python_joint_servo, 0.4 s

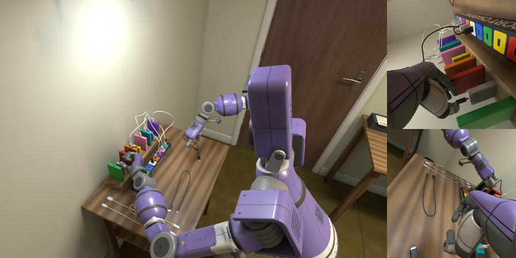R joints 100 75 -85 102 115 -53 -57, 463 -273 118, 2 3 -100, 34 94 4, 10, tips 17 30 106, 18 65 108, 6 43 74, -10 40 66. L joints 82 27 -68 81 12 -13 -31, 706 2 152, 96 -1 -27, 0 100 -5, 13, tips 15 -33 124, 23 -61 125, 6 -61 125, -10 -40 66. Torso joints 400. Base. Camera 177 598 1049, 24 -71 -66, -92 -38 8
right.servo_j([1.746, 1.311, -1.477, 1.780, 2.009, -0.918, -0.993])
right.gripper.move(0.010)
right.move_thumb(0.017, 0.030, 0.106)
right.move_index(0.018, 0.065, 0.108)
right.move_middle(0.006, 0.043, 0.074)
right.move_ring(-0.010, 0.040, 0.066)
left.servo_j([1.438, 0.464, -1.187, 1.409, 0.202, -0.232, -0.533])
left.gripper.move(0.013)
left.move_thumb(0.015, -0.033, 0.124)
left.move_index(0.023, -0.061, 0.125)
left.move_middle(0.006, -0.061, 0.125)
left.move_ring(-0.010, -0.040, 0.066)
torso.move(0.400)
base.move(0.000, 0.000, 0.000)

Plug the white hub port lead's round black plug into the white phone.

right.move_thumb(0.017, 0.029, 0.106)
right.move_middle(0.006, 0.044, 0.074)
right.move_ring(-0.010, 0.041, 0.065)
left.servo_j([1.466, 0.435, -1.212, 1.326, 0.220, -0.184, -0.534])
left.gripper.move(0.014)
left.move_middle(0.006, -0.062, 0.125)
left.move_ring(-0.010, -0.041, 0.066)
